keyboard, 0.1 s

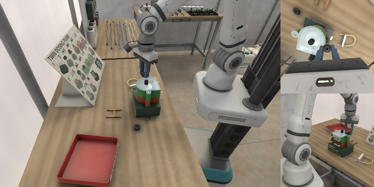R 32 412 636, 0 100 1, -61 -1 80, 25. Base. Camera 575, 2 64 77, 100 -3 0

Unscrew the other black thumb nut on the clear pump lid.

> q12 x8
